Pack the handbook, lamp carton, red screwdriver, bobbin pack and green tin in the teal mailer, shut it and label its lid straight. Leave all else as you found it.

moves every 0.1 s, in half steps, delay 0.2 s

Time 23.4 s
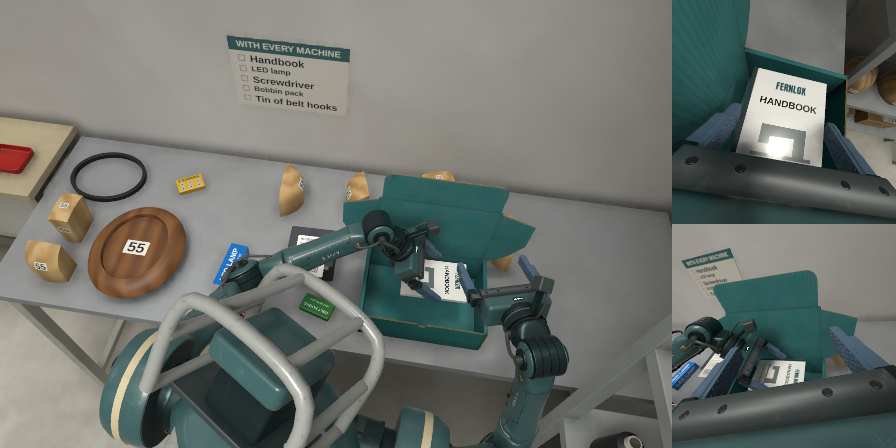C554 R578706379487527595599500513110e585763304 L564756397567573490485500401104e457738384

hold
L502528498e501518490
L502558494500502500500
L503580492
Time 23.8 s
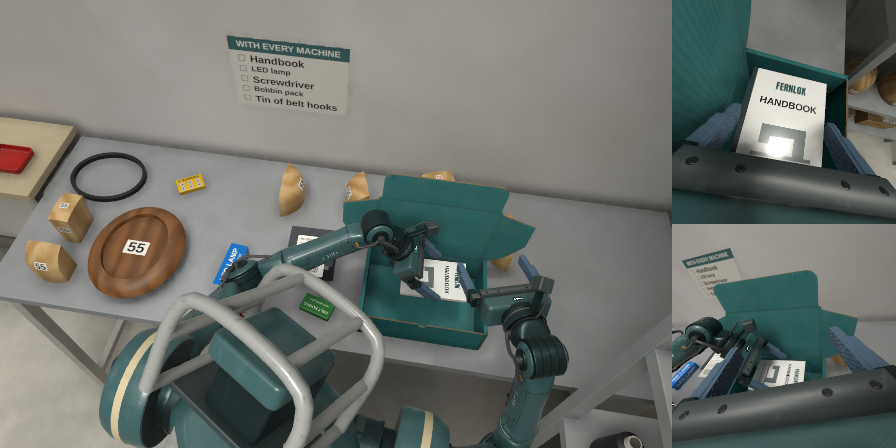C554 R578706379487527595599500513110e585763304 L564756398568573490485500401104e457738384

L501584492
L501580490500502500500
L501572492
L502552496
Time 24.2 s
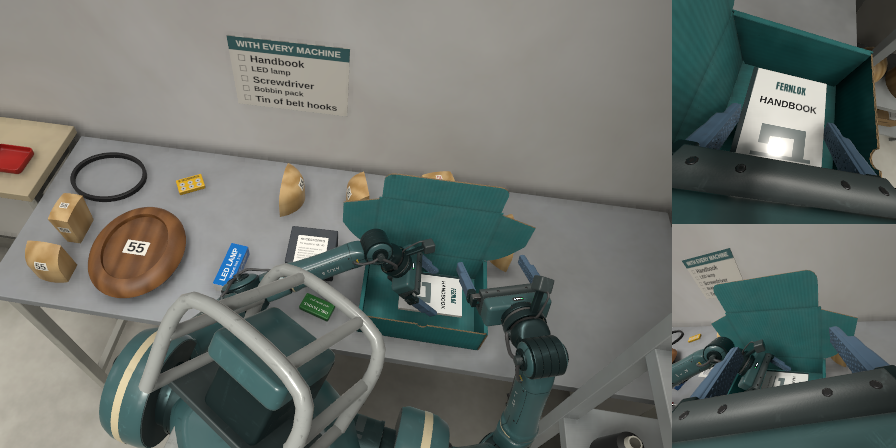C554 R578706379487527595599500513110e585763304 L565773396567573489484500401104e457745380

L500532498
L500514500
L500504500
hold
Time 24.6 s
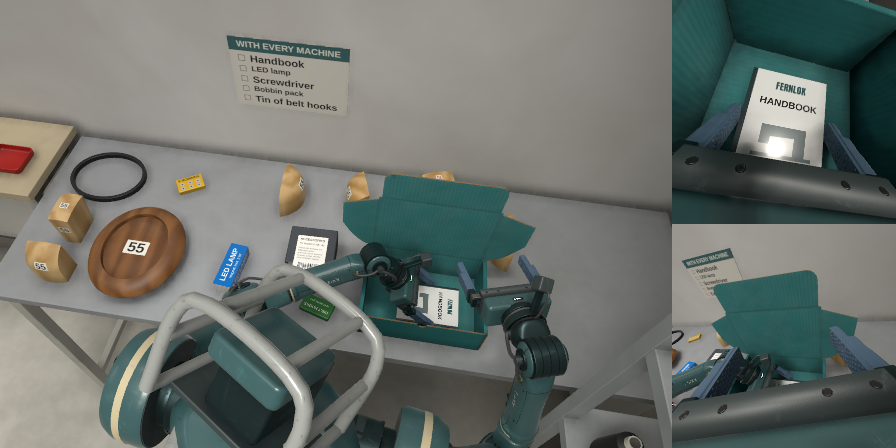C554 R578706379487527595599500513110e585763304 L565783395568573489483501401104e457750377

hold
L500504500498500502510
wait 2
L500500500500500500500
hold
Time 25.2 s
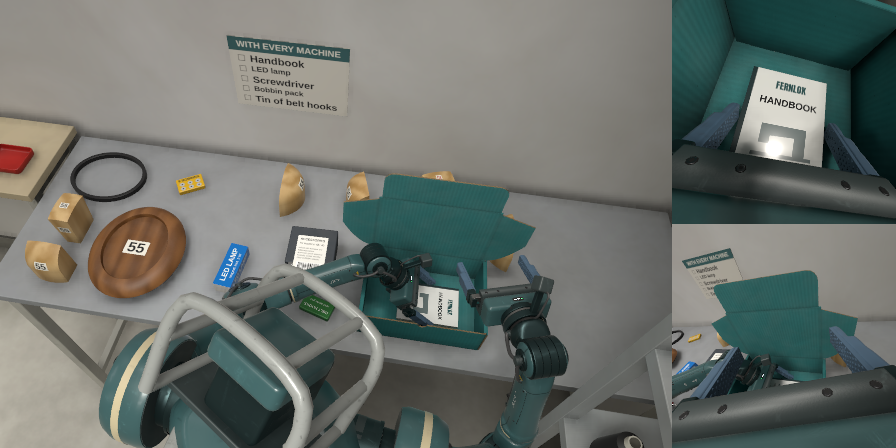C554 R578706379487527595599500513110e585763304 L565783395567573489483501401110e457750377

hold
L500468500
L500432500
L500410500e505472518
L494408500
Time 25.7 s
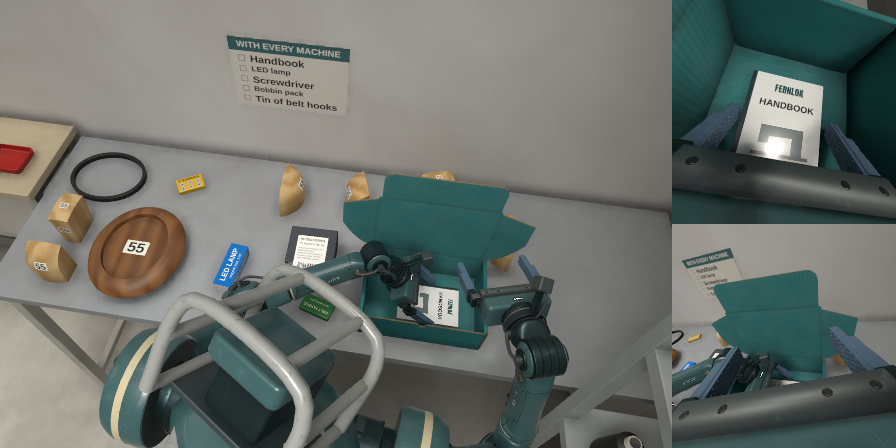C554 R578706379487527595599500513110e585763304 L565779395567573489483500401110e456749378

L470420500500492498500
L436438502502480498500
L410464504502472498500
L398482507502470498500
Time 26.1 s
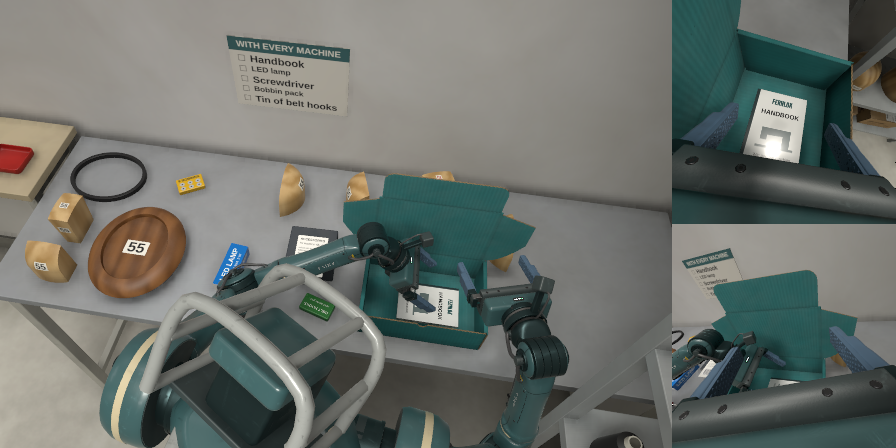C554 R578706379487527595599500513110e585763304 L560761395568573492488501401110e454744382

L393492513502468500500e406532498
L391494523502466500500
L394496535502466498500
L397500543504466498500
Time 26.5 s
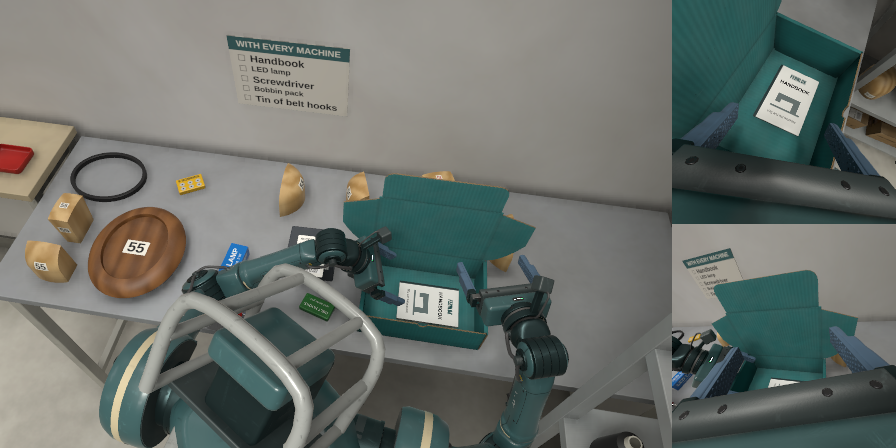C554 R578706379487527595599500513110e585763304 L538756398569572510511503401110e435749384

L397502549504466498500
L399502555504466500500
L402502559502466500500
L404502558502468498500
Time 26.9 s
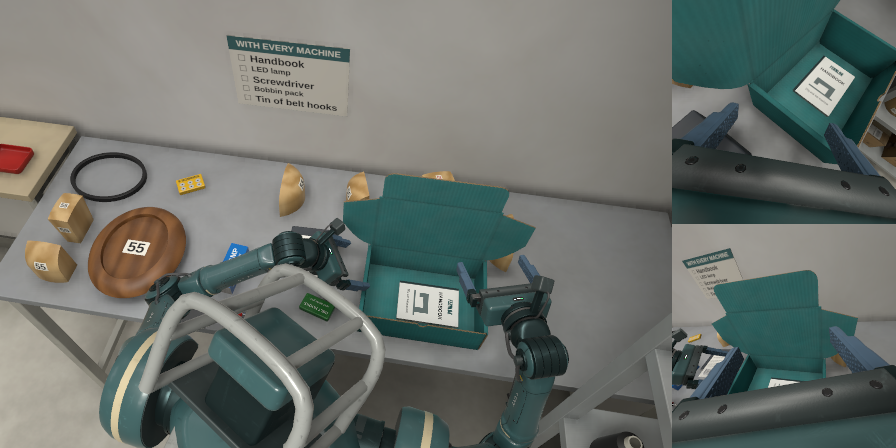C554 R578706379487527595599500513110e585763304 L515756407566569530537505407110e415752382

L402502561504468498500
L402502561504468498500
L404504560504470500500
L406504560504472500500
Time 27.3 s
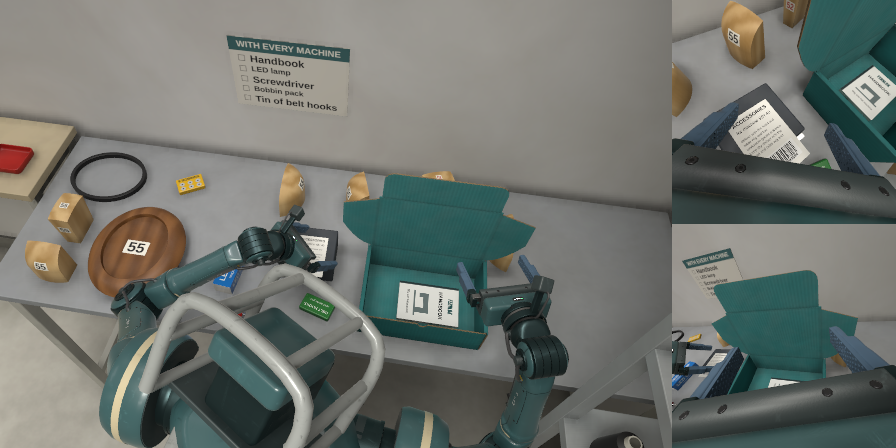C554 R578706379487527595599500513110e585763304 L494756421557567546559506419110e398751377

L404504562502472498500
L404504562502472498500
L404504562502472498500
L406504562504472498500
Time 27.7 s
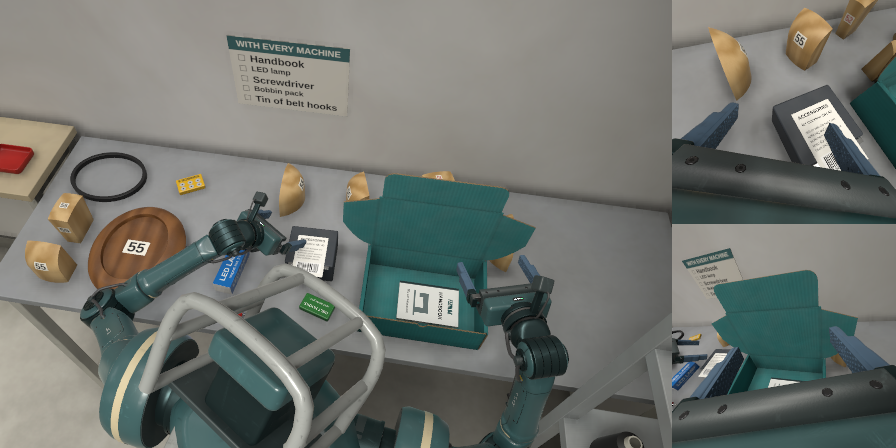C554 R578706379487527595599500513110e585763304 L470757436546566560576506436110e383747369

L406506564504470498500
L406508566504468498500
L410510564504466498500
L414512562504464498500
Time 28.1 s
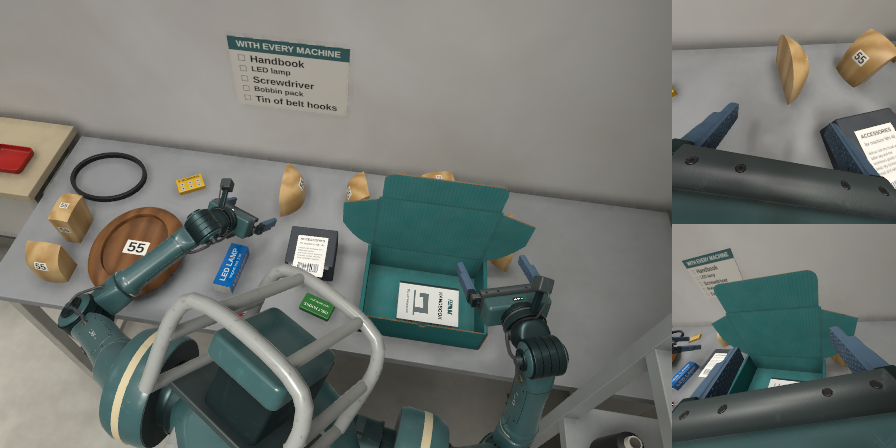C554 R578706379487527595599500513110e585763304 L452758448534564569587506452110e377744366

L420514559504462498500
L425514555504462498500
L431512551504462498500
L435512548504462498500
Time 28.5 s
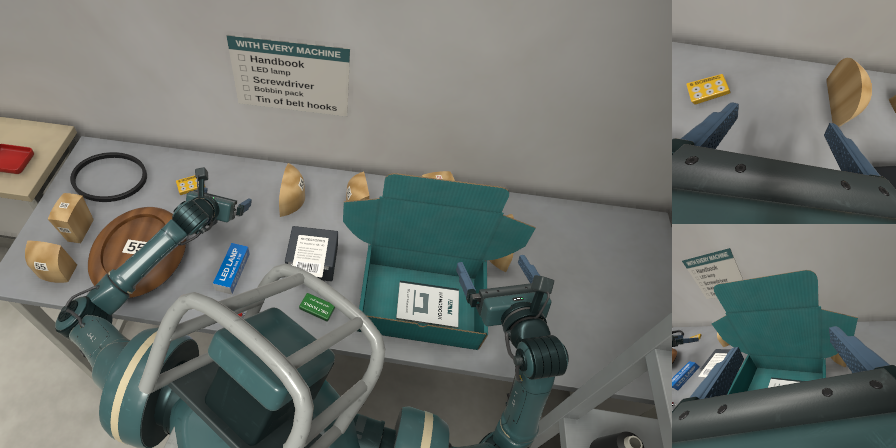C554 R578706379487527595599500513110e585763304 L434761462515561578597504477110e376745364

L439514546502462498500
L443516544502462498500e527506520
L443516546504462498500e508470532
L443518546504462498500e494442538
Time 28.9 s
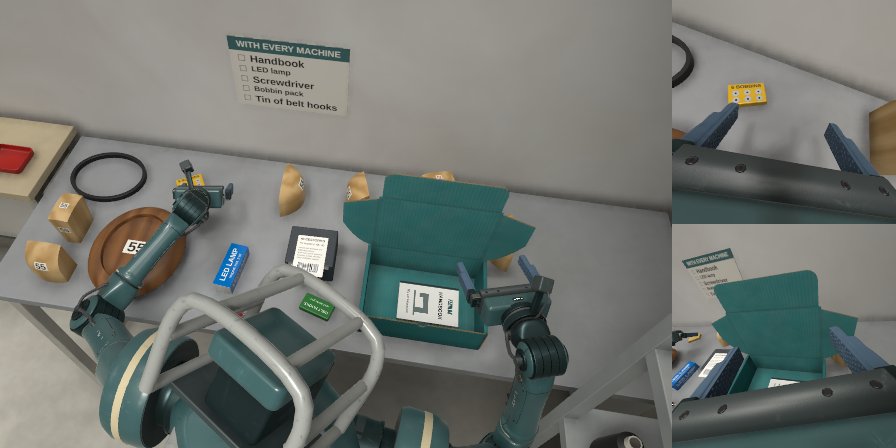C554 R578706379487527595599500513110e585763304 L419764474491559580600502509110e382748368

L441526548504466498500e501440542
L447538550502472498500e514458537
L463542543502484498500e522480529
L482538531e521496517
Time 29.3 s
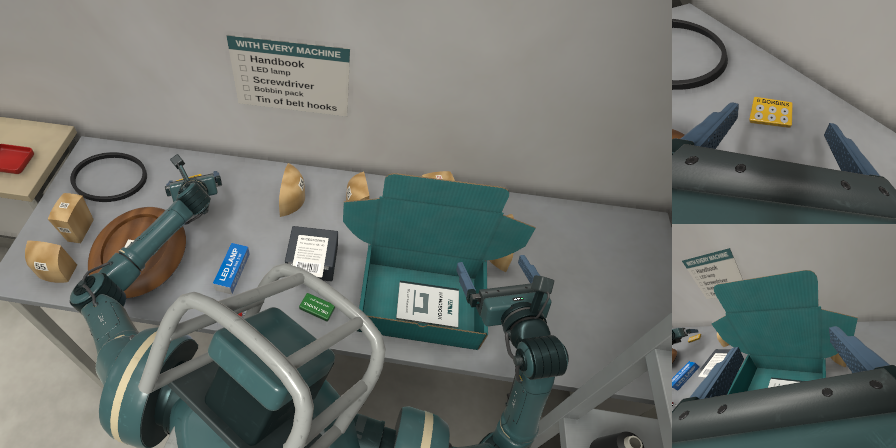C554 R578706379487527595599500513110e585763304 L408769483474557577595501532110e382739375

L493524514e513500509
hold
L502502500
hold
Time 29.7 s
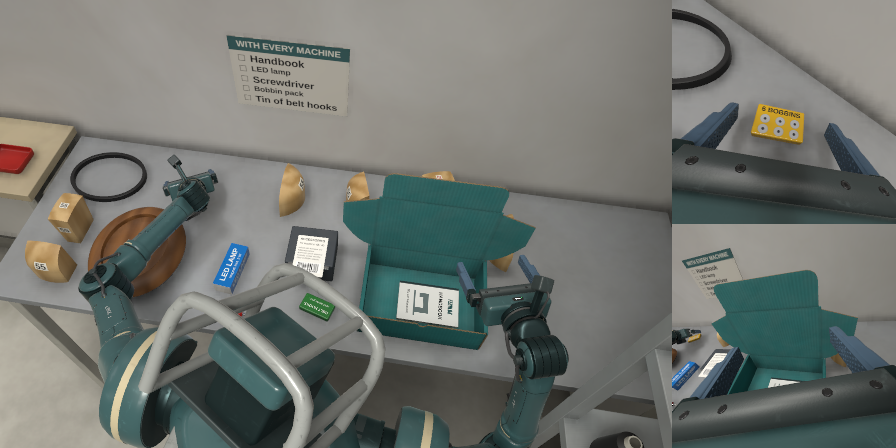C554 R578706379487527595599500513110e585763304 L404776489471557577593500536110e386736379

L500504502500500500478
L495518510
L489532519e517502509
L491536519e519500513
L493528512e515500509
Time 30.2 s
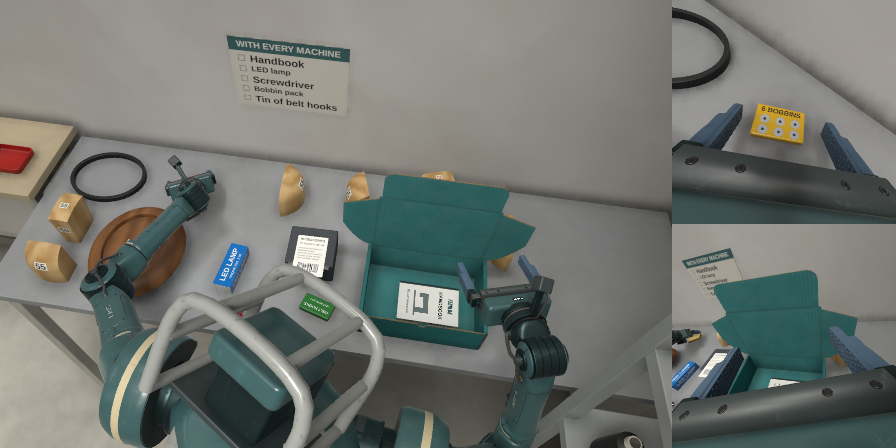C554 R578706379487527595599500513110e585763304 L403777490471557577593500536096e388737380

L498516506
hold
hold
hold
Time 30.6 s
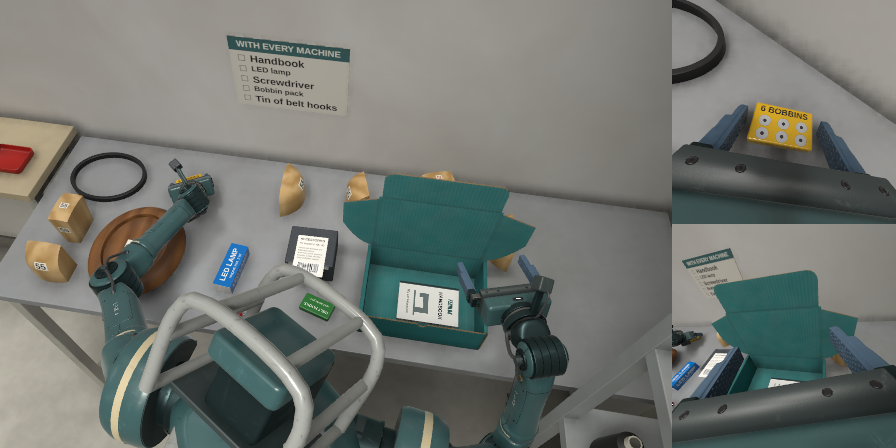C554 R578706379487527595599500513110e585763304 L402783493471557577593500536088e391737382

hold
hold
L498500498
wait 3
L500500500500500500497
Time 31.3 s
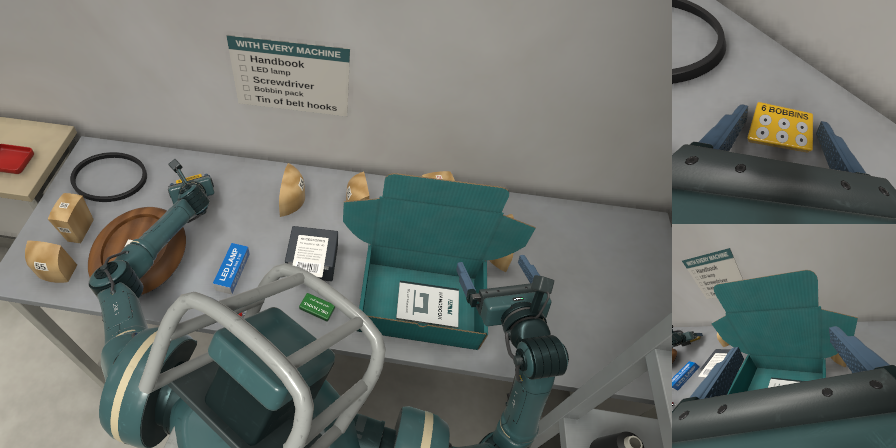C554 R578706379487527595599500513110e585763304 L402783493471557577593500536088e391737382

hold
L500500500500500500497
hold
L500500500500500500497
hold
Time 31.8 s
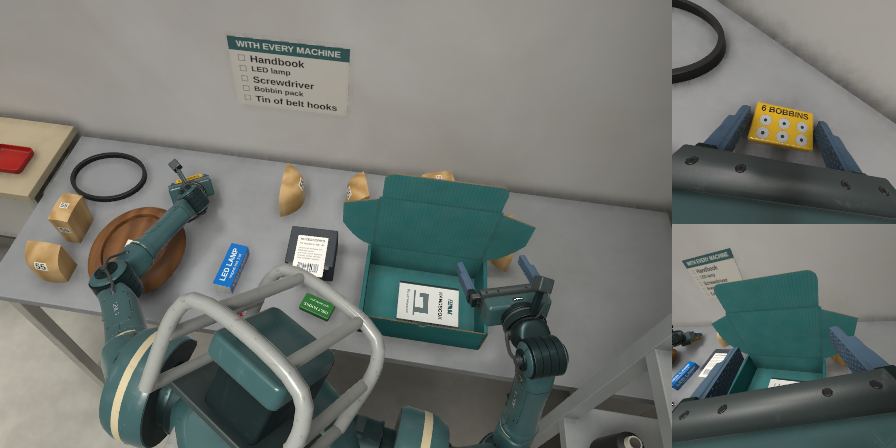C554 R578706379487527595599500513110e585763304 L402783493471557577593500536082e391737382

L500500500500500500497
hold
L500500500500500500497
hold
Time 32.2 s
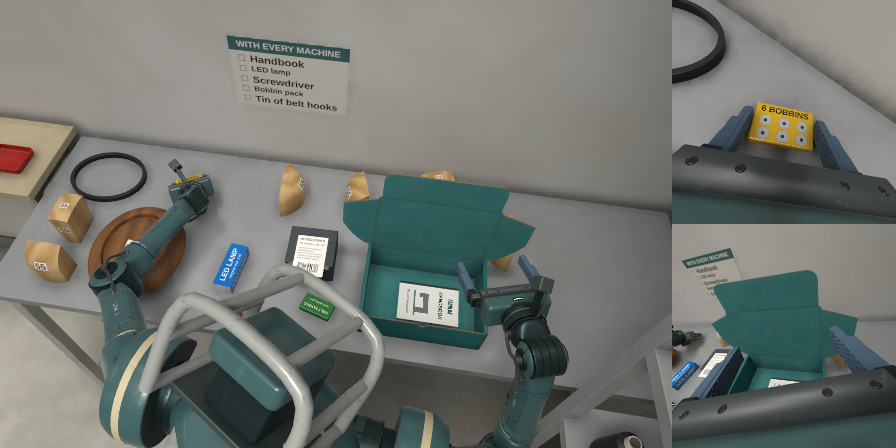C554 R578706379487527595599500513110e585763304 L402783493471557577593500536075e391737382

L500500500500500500497
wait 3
L502472500
L508444495500502500500
L531436482500510500500
L556446464498520500500
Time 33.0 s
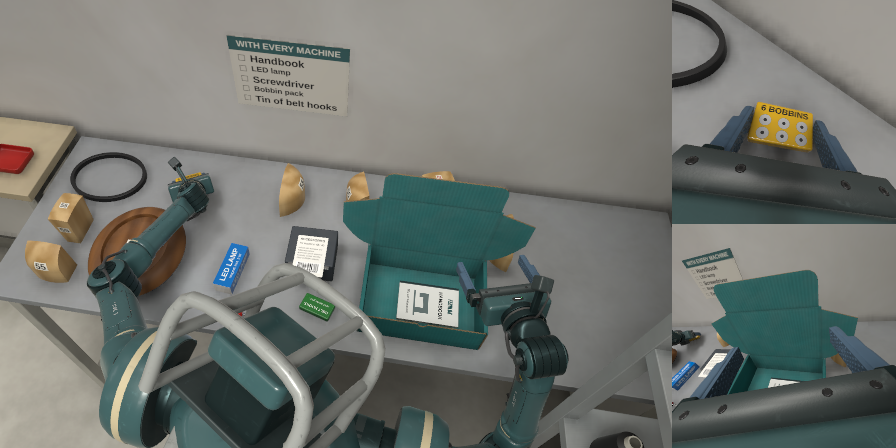C554 R578706379487527595599500513110e585763304 L402779493471557577593500536074e390736381

L577458453498528502500
L589472444498534502500
L594480440498534502500
L594480440500534500500e477486487
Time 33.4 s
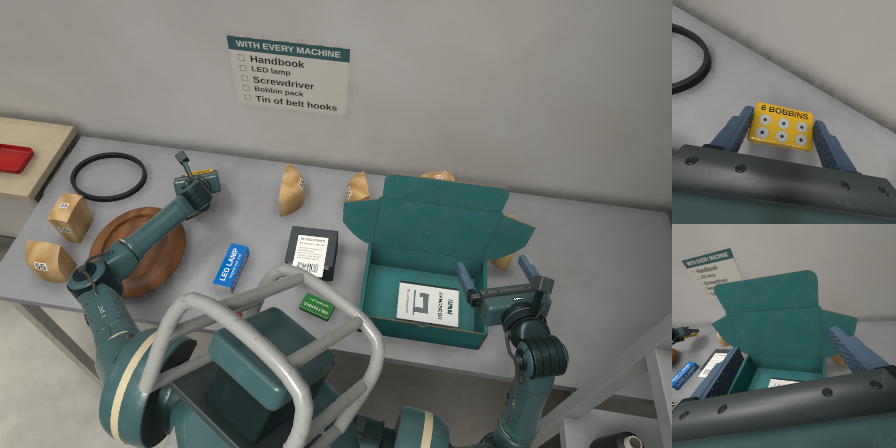C554 R578706379487527595599500513110e585763304 L415769484483558580598501520074e382732378

L594480440498534500500
L594478440498534500500
L596480442498534500500
L596482442498532502500
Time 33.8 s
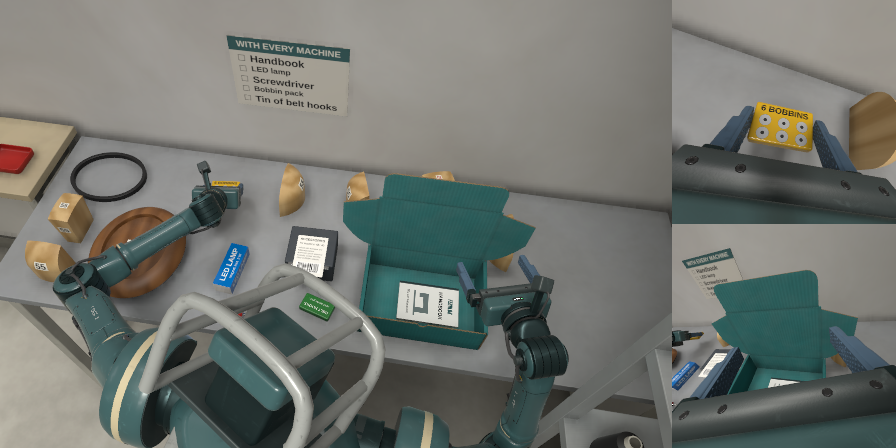C554 R578706379487527595599500513110e585763304 L435764470503558581600502495074e377730375

L599482443498530502500
L601482443500530500500
L599484445500530500500e523500519
L599486445498528500500
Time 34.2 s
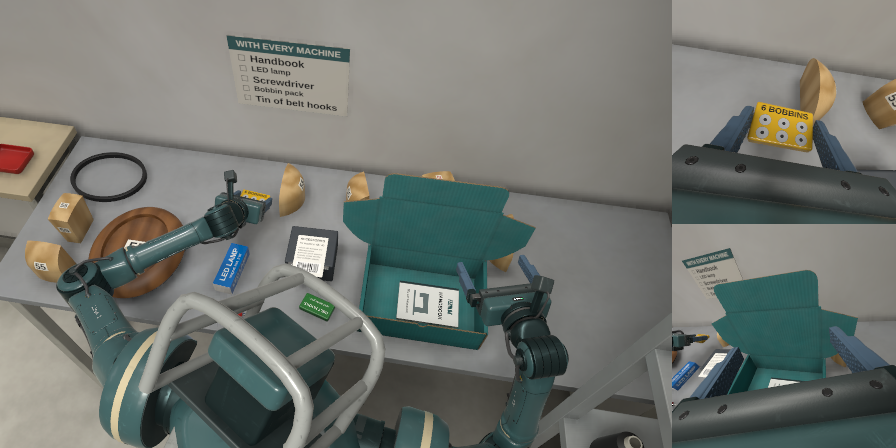C554 R578706379487527595599500513110e585763304 L459759456524559577595503469074e380731377

L596486442498528500500
L592486434498532500500
L585484424498534500500
L577484419498536500500
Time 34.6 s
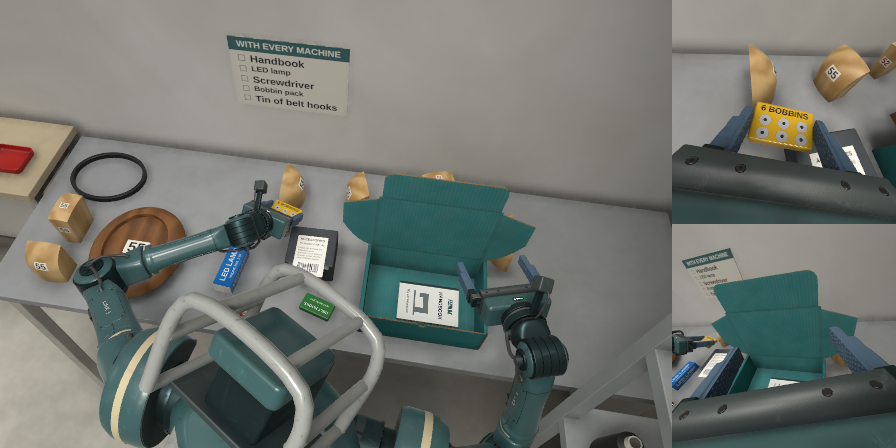C554 R578706379487527595599500513110e585763304 L478757445538560571587503451074e385731380

L569484415498538500500e513492511
L565484414498538500500e513490511
L565488418498536502500e523496515
L569490423498538502500e531500518
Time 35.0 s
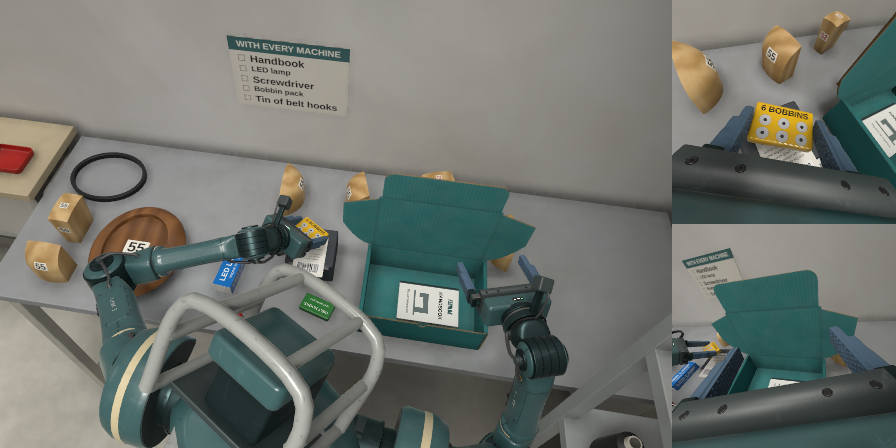C554 R578706379487527595599500513110e585763304 L494753427555561557571502429074e389732383

L580492433498538500500e543504521
L588494442498536500500e560500526
L597498454498536500500
L604502463498536500500
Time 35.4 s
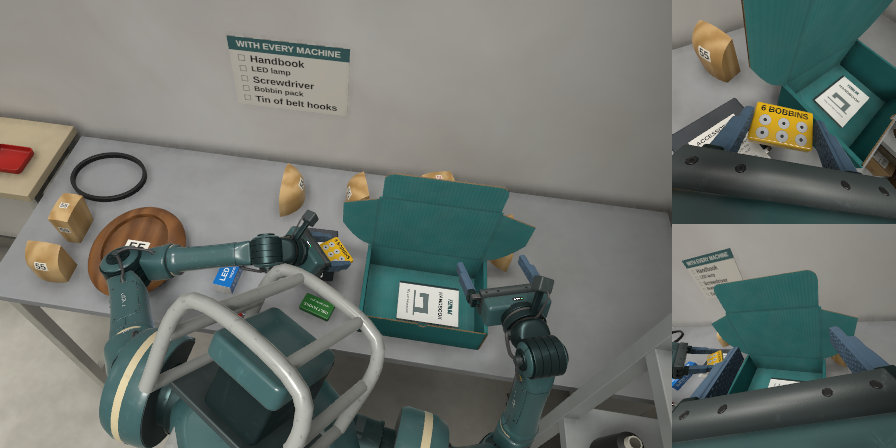C554 R578706379487527595599500513110e585763304 L510751411568562539548502412074e396731387

L606504473498532500500
L609504481500530500500
L609504487500530500500
L608506493498528500500
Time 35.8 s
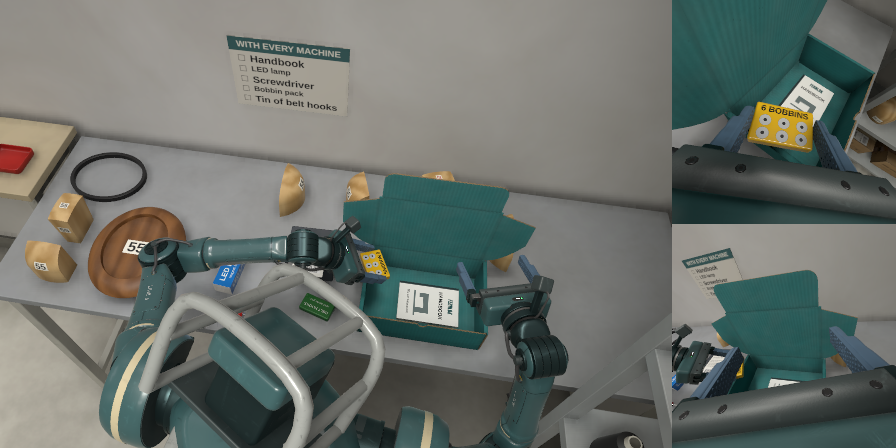C554 R578706379487527595599500513110e585763304 L532752403575564520524502403074e414731393

L608508497498526498500
L608508497498526498500
L606508499500526500500
L602508499500526500500
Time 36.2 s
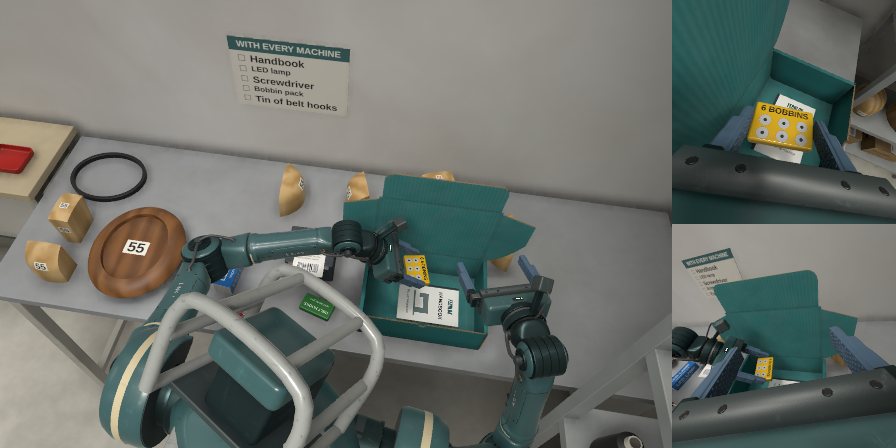C554 R578706379487527595599500513110e585763304 L556753401577564502503501400074e436730394

L584508499500520500500
L560506500500514500500
L530504502500508500500
hold
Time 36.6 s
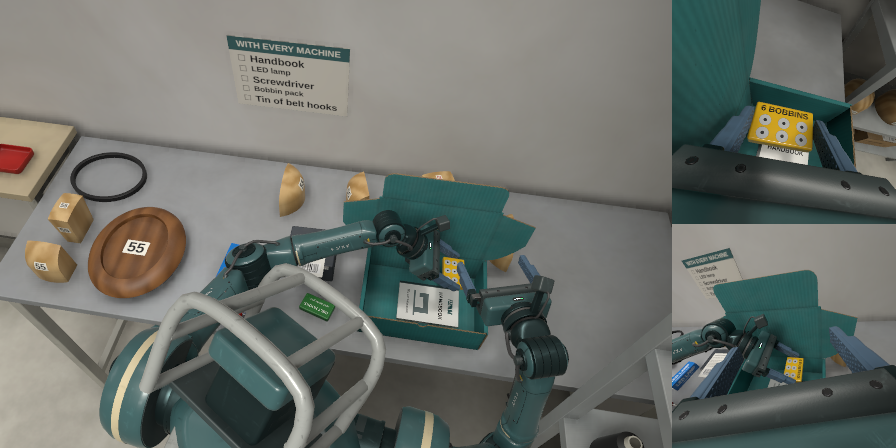C554 R578706379487527595599500513110e585763304 L577755400576565489485500401074e460727387

L500500502
hold
L500506500
L498528500
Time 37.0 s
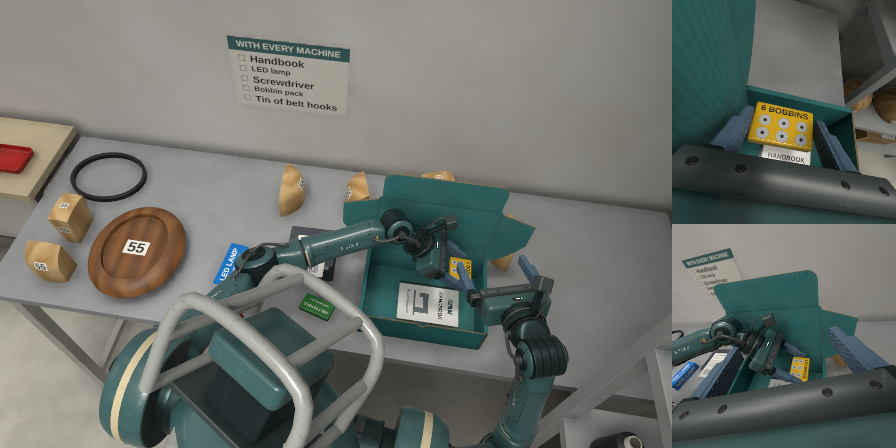C554 R578706379487527595599500513110e585763304 L579755400575565487482500402074e466726385

L498554502
L498572502
L500580500
L500576500500498500500
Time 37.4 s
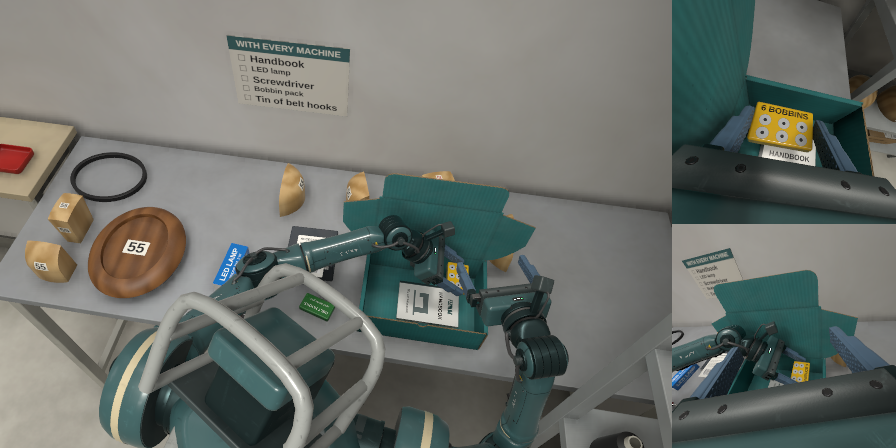C554 R578706379487527595599500513110e585763304 L579763400575564487482500402074e466729384

L500564500
L498546500
L500530500
L500514500
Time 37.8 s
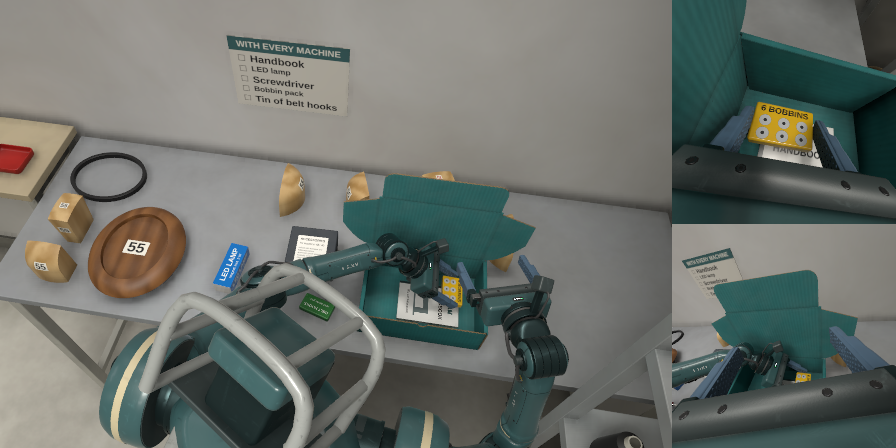C554 R578706379487527595599500513110e585763304 L579778400575564487483500401074e467736379

hold
hold
L498506500500500502509
hold
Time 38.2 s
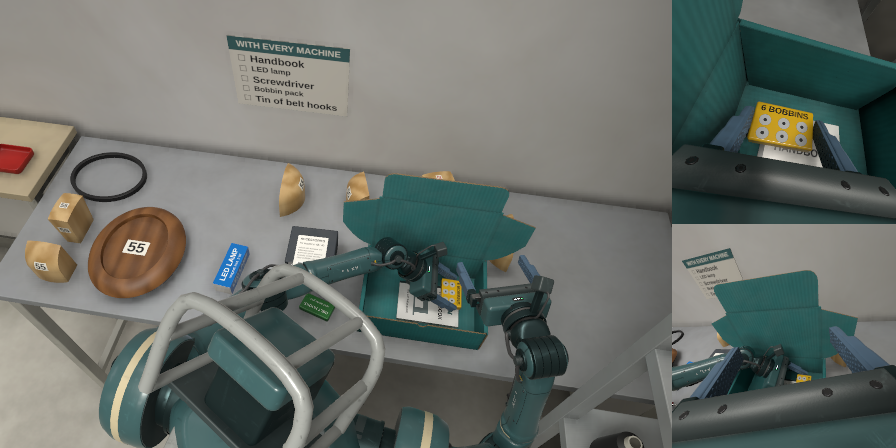C554 R578706379487527595599500513110e585763304 L579780400576564487483500401074e468737378

hold
hold
hold
hold
hold
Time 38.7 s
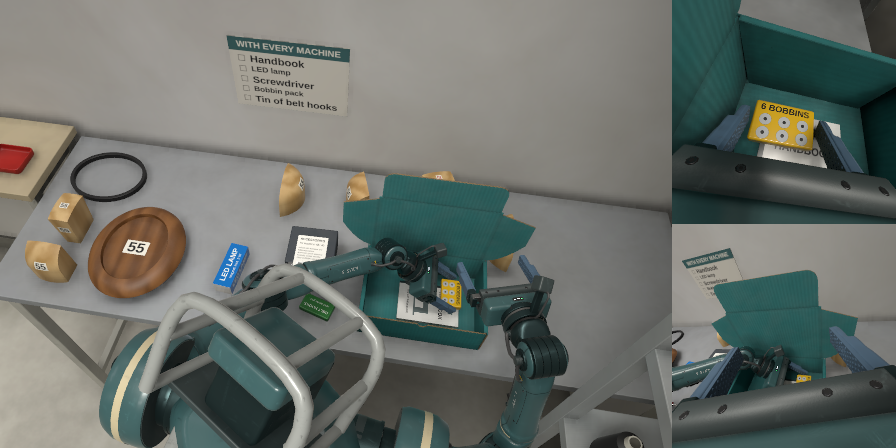C554 R578706379487527595599500513110e585763304 L579781400575564487483500401083e468737378

L500468500
L502434500
L500412500
L496412498
L496444498
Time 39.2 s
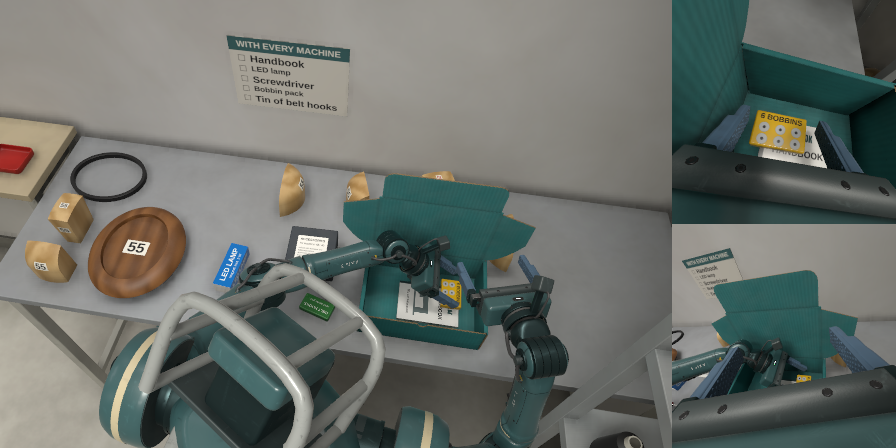C554 R578706379487527595599500513110e585763304 L579772400575564487483500401083e467735380

L500482500
hold
hold
L462484494500500498465
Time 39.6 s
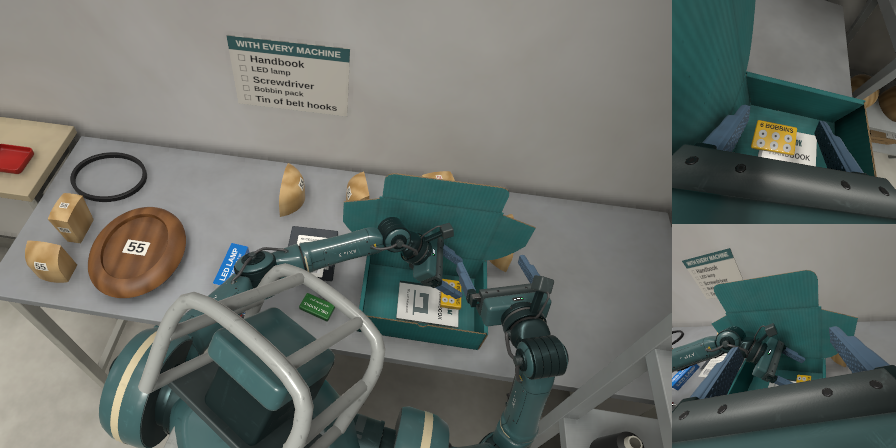C554 R578706379487527595599500513110e585763304 L578762400575565488483500401083e465729384

L423468487
L401474486498500498500
L397486485498500498500
L395494487500500498500
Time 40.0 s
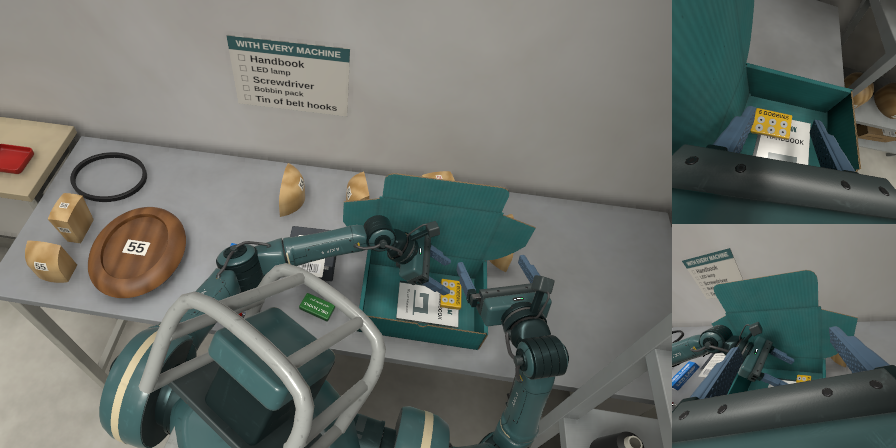C554 R578706379487527595599500513110e585763304 L568758399576564488484501401066e455730389

L393496491500500498500
L393496493
L392498497500500498500
L392500497
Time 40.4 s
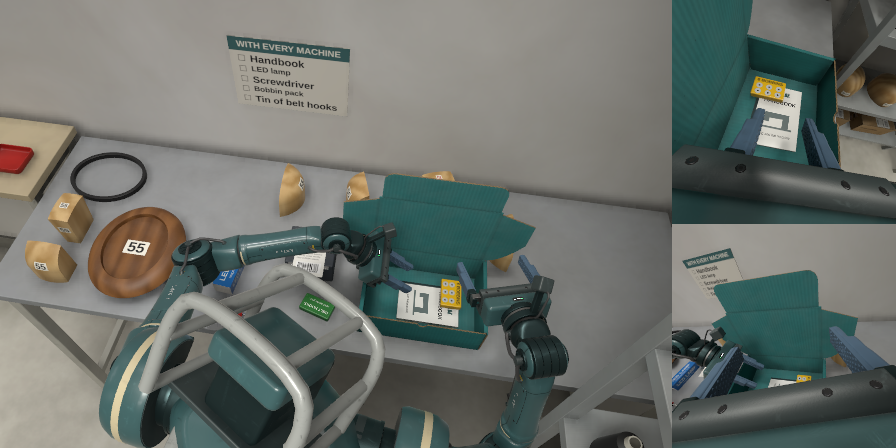C554 R578706379487527595599500513110e585763304 L542757396577563488484500401048e425733393

L392500497500500498500
L394502497
L392506497
L392508497500498498500
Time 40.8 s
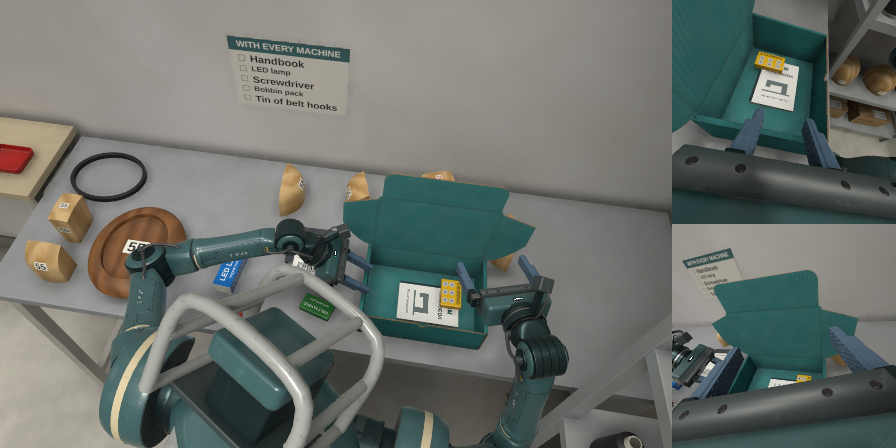C554 R578706379487527595599500513110e585763304 L522757396578561489485501401048e407734390

L392510497
L393512495
L395514495
L395516495500500498500
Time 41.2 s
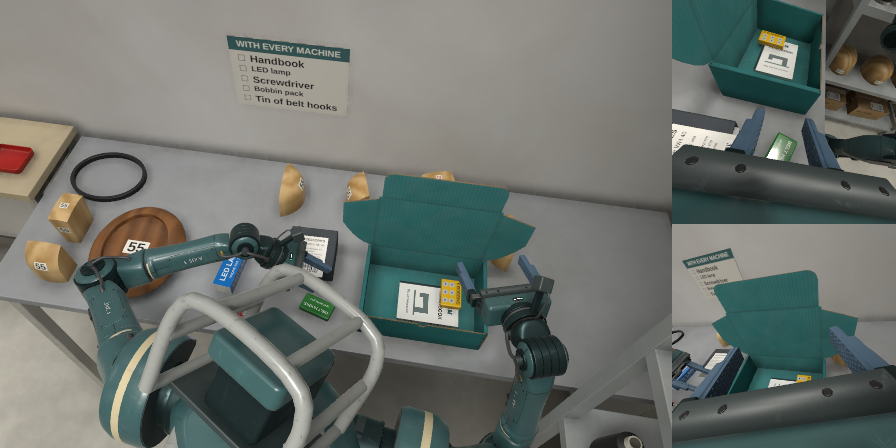C554 R578706379487527595599500513110e585763304 L498758395579560489486501401048e385732380

L395516495
L395516495
L395518495500498500500
L395516495
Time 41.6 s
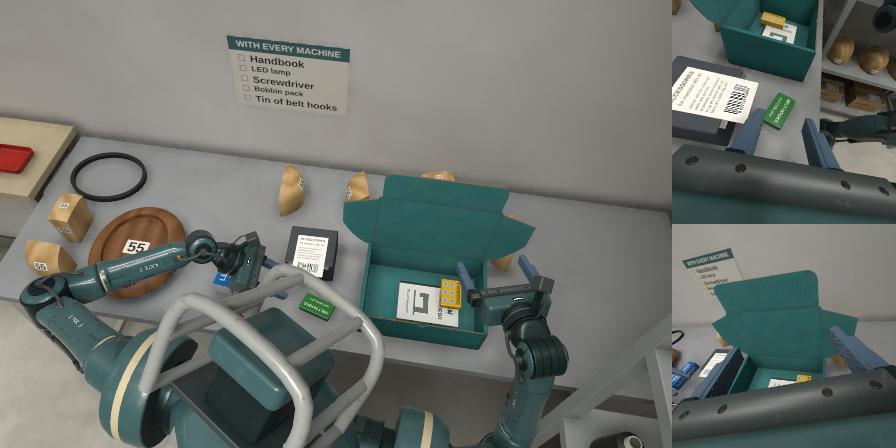C554 R578706379487527595599500513110e585763304 L475762394580559489486500401048e367725366

L395514495500500498500
L394514497
L398516497
L411524494500500500500
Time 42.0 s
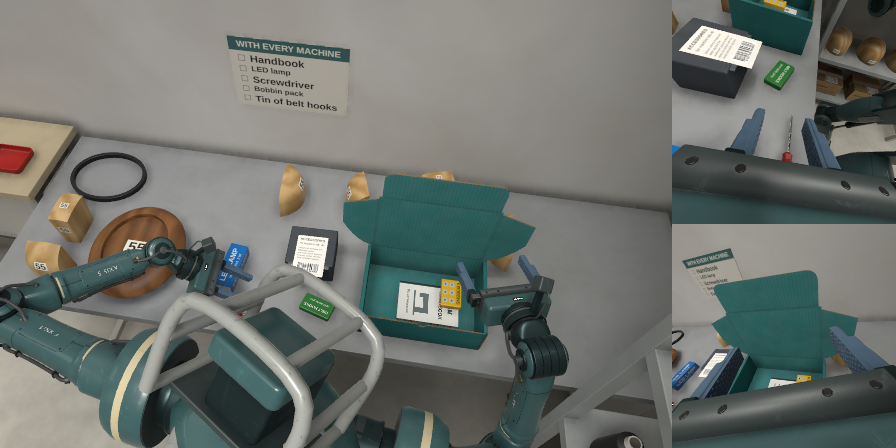C554 R578706379487527595599500513110e585763304 L449766393581558490488500401048e354707348

L433534494502500498500
L474540496
L512538495500500500500
L520524497
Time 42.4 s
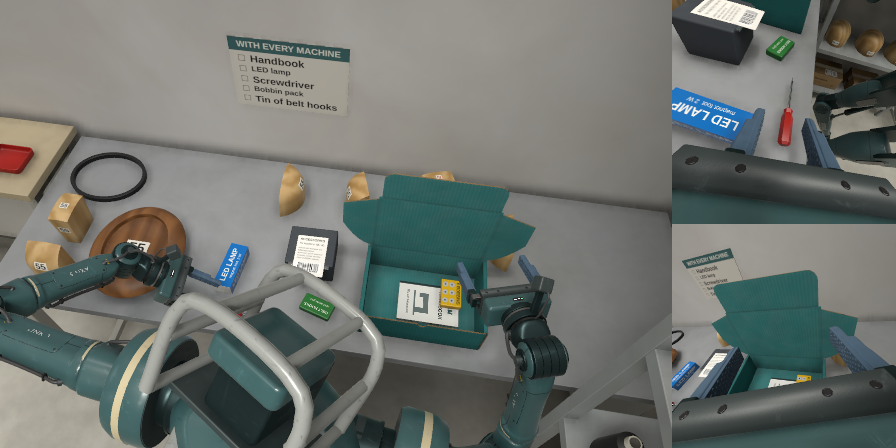C554 R578706379487527595599500513110e585763304 L435771392582557490488500401048e353701344

hold
hold
hold
L515512489500500500491
L529526480
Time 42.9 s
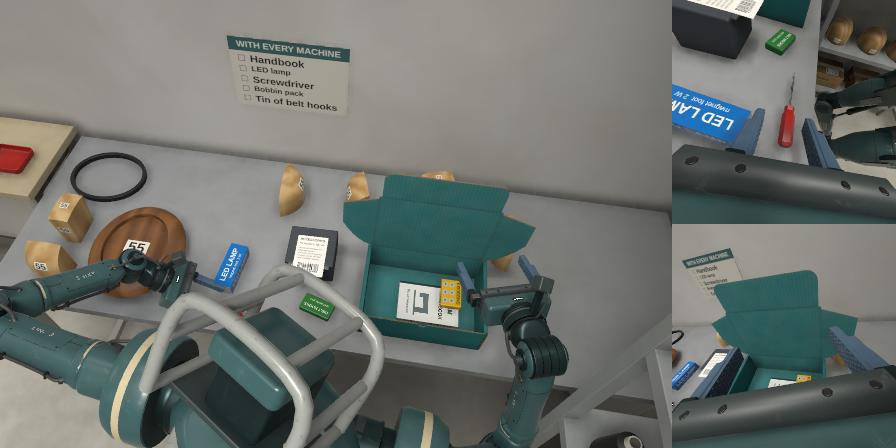C554 R578706379487527595599500513110e585763304 L438775391581557490488500401048e353704346

L529532482
L519530489
L514528493
L510526497
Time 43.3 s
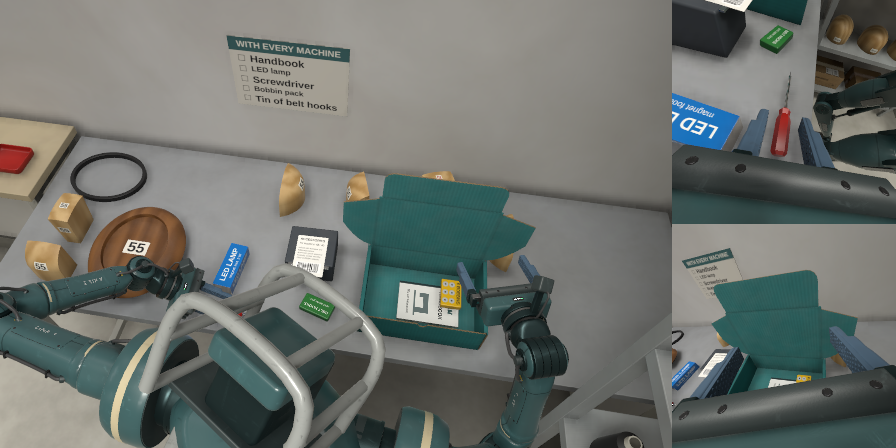C554 R578706379487527595599500513110e585763304 L443779388582557490488500401039e354707347

L504516500
hold
hold
hold
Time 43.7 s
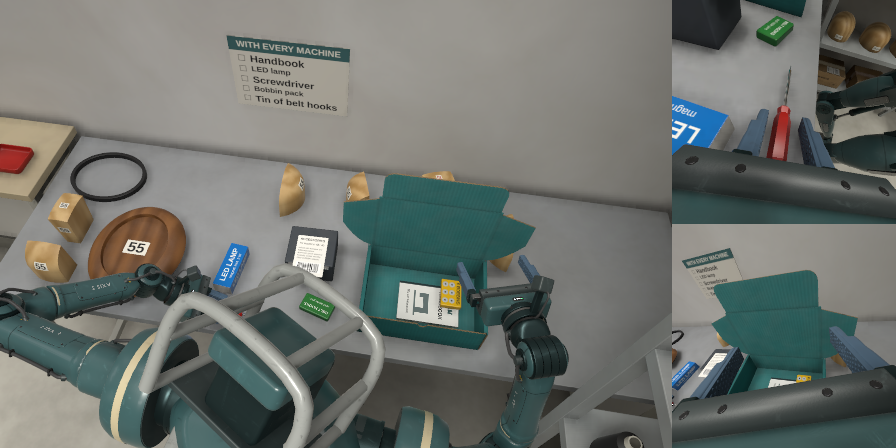C554 R578706379487527595599500513110e585763304 L445784387582557490488500401039e355711349

hold
hold
L500498502
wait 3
L502500500500500500478
hold
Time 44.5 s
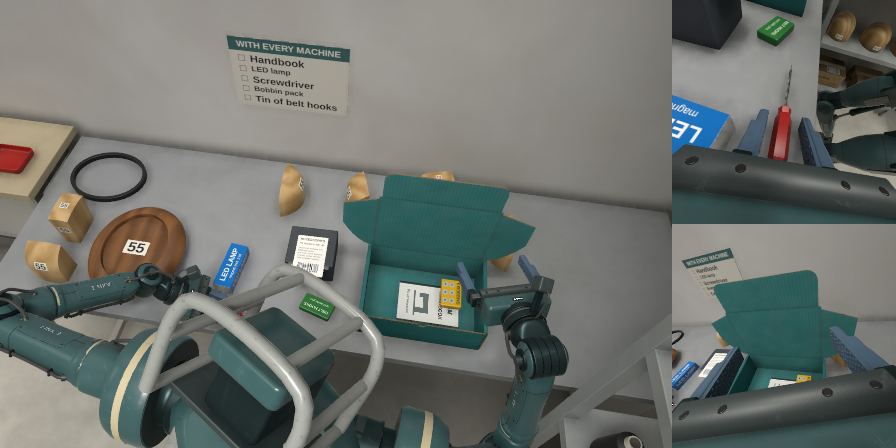C554 R578706379487527595599500513110e585763304 L445784387582557490488500401039e355711349

L500500500
hold
hold
hold
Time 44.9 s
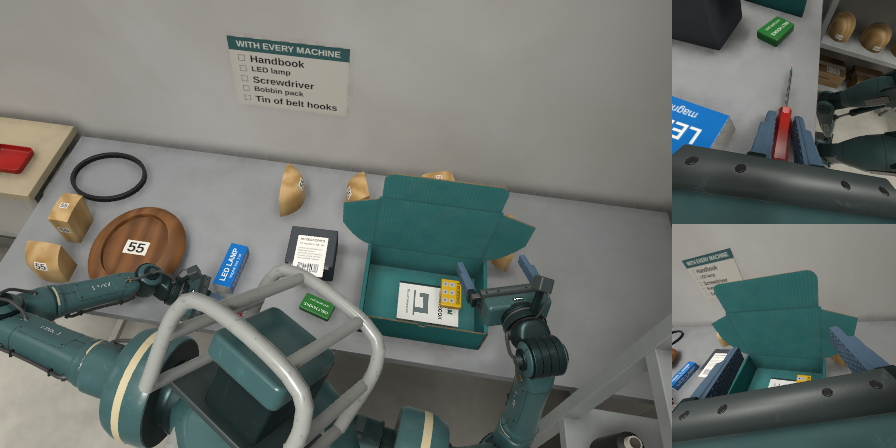C554 R578706379487527595599500513110e585763304 L445784387582557490488500401021e355711349

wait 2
L502472500
L508444499
L530432500
L554432500500502502500
L576440499
